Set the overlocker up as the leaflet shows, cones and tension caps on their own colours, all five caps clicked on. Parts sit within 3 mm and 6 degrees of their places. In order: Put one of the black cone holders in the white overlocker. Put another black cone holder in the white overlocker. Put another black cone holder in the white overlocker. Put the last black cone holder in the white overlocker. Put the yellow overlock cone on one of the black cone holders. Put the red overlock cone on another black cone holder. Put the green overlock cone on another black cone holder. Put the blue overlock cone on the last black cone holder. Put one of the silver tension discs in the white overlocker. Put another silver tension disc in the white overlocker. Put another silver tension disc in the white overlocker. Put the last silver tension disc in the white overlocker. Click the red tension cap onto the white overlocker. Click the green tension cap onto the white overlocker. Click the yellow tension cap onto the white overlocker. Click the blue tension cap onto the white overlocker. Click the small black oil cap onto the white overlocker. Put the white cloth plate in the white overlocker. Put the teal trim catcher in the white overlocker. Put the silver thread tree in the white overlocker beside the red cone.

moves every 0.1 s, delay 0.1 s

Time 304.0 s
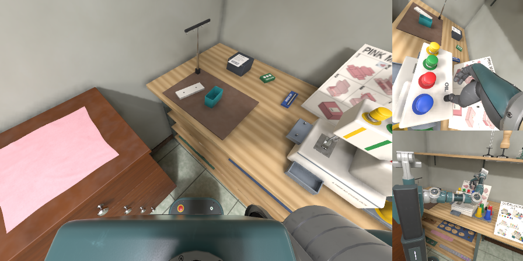C559 R656563294500600499465501594034t517523625i524571625m507572626r490540566l478539559e624560222 E500559

R504503486
R502503492
R499501497
hold
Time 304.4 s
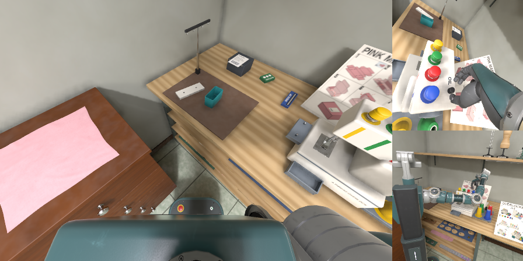C559 R658563289500600500465500594034t516523624i524571625m507572626r490540566l478539559e623561220 E500559

hold
R499505500t500502500i500497500m500496499
R499510500t500504500i500495500m500494499
R499511500i500495500m500494500
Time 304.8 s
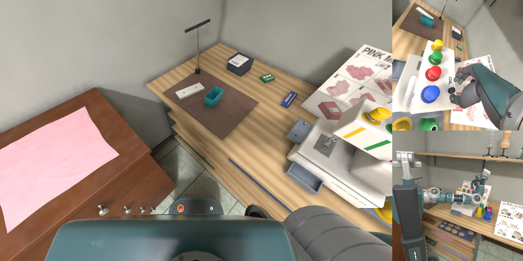C559 R658564288500600500465500594033t515523624i524570625m507571626r490540566l478539559e623562219 E500559

R499508500t500504500i500495500m500495500
R499505499t499503500i500495500m500495500
Rt499503500i500495500m500495500e500503502
R498500500t500504500i500495500m500495500
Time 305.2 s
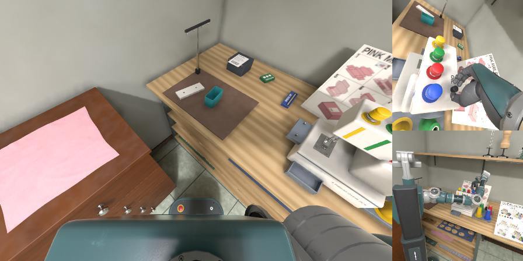C559 R658568288500600500465500594021t515528624i524564625m507564625r490540566l478539559e622563217 E500559

Rt500504500i500495500m500495500
Rt500504500i500495500m500495500
Rt500499500i500494500m500495500
R499498500i500494500m499500500
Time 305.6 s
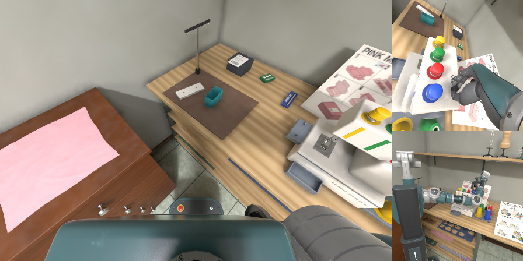C559 R658568288500600500465500594013t515531624i524558626m507558626r490540566l478539559e622564218 E500559

R499497500t500502500i500497500m499498499
R499497499t500508499i499499499m499497499
R499497499t501512497i499497498m500495498r500500497l501500497
Rt501509497i499497498
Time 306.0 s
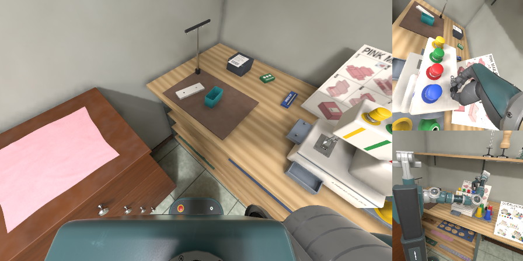C559 R658567289500600500465500594011t515530625i524555626m506557626r490540566l478539559e623563218 E500559

Ri499496498r500500497
Rt500509497i498495498m500494497r500500497l501500498
Rt500510497l501501498
Rt501511497i499495498r500500497l500501498
Rr500500497l500500498
Rt500509498i499496499m499495498r500500498
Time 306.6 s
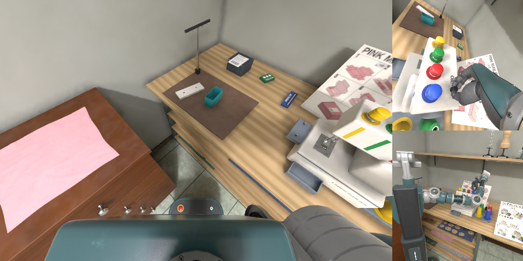C559 R658567288500600500465500594009t515532624i524555625m507556625r490540561l479540555e622563218 E500559

R498500499t500503499i499499499m500498499r500500501l501500500
R498501499t500499500i499501500m500501500l500500501
R499500500t500498500i500502500m500502500
R499497500t500498500i500502500m500502500l500500501
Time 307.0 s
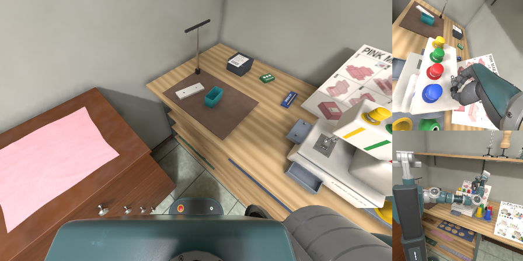C559 R658567288500600500465500594011t515531624i523556625m506557626r490540560l479540554e622564218 E500559

R495488502t500498500i500503500m500502500
R490479506t500495500i500507500m500507500r500500501l501500501
R478474516t500490500i500513500m500513500r500500502l500500502
R467475525500499500500t500485500i500517500m500517500l500499503
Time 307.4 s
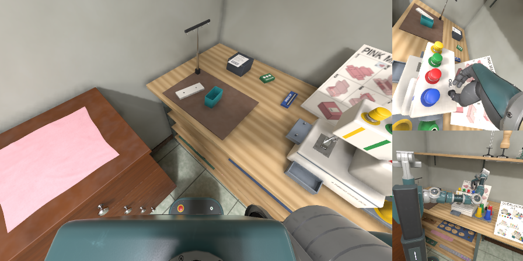C559 R655562290500600500465500594021t515527624i523562625m506562626r490540561l479540555e623562220 E500559

R459477530t500483500i500519500m500518500r500500502
R457479532500499500500t500482500i500518500m500518500r500500502l500500502
R456480532t500485500i500515500m500515500r500500502l501500502
R456482532t500492500r500500502
